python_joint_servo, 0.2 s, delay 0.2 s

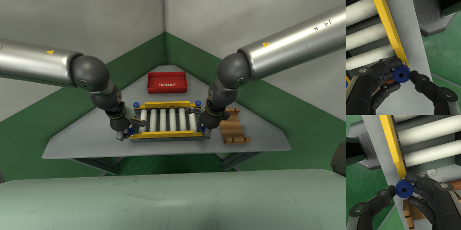R joints 120 31 -126 137 -59 4 -160, 356 -147 121, 0 0 -100, 98 -18 0, 25, tips 0 -20 145, 23 12 145, 0 23 147, -23 14 145. L joints 109 40 -114 138 -72 1 162, 357 171 121, 0 0 -100, -92 39 0, 25, tips 0 19 144, 23 -12 145, 0 -24 148, -23 -11 144. Torso joints 773. Base. Head -2 59. Camera 121 -2 634, 52 -2 -86, -3 -100 0
right.servo_j([2.086, 0.536, -2.196, 2.398, -1.024, 0.065, -2.795])
right.gripper.move(0.025)
right.move_thumb(0.000, -0.020, 0.145)
right.move_index(0.023, 0.012, 0.145)
right.move_middle(0.000, 0.023, 0.147)
right.move_ring(-0.023, 0.014, 0.145)
left.servo_j([1.903, 0.703, -1.985, 2.412, -1.261, 0.021, 2.826])
left.gripper.move(0.025)
left.move_thumb(0.000, 0.019, 0.144)
left.move_index(0.023, -0.012, 0.145)
left.move_middle(0.000, -0.024, 0.148)
left.move_ring(-0.023, -0.011, 0.144)
torso.move(0.773)
base.move(0.000, 0.000, 0.000)
head.move(-0.034, 1.027)

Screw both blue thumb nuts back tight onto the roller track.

right.servo_j([2.081, 0.534, -2.197, 2.400, -1.023, 0.063, -2.793])
right.gripper.move(0.010)
right.move_thumb(0.000, -0.016, 0.144)
right.move_index(0.023, 0.014, 0.146)
right.move_middle(0.000, 0.013, 0.145)
right.move_ring(-0.023, 0.016, 0.146)
left.servo_j([1.897, 0.703, -1.987, 2.415, -1.260, 0.016, 2.833])
left.gripper.move(0.010)
left.move_thumb(0.000, 0.016, 0.143)
left.move_index(0.023, -0.016, 0.146)
left.move_middle(0.000, -0.014, 0.145)
left.move_ring(-0.023, -0.014, 0.146)
head.move(-0.036, 1.026)
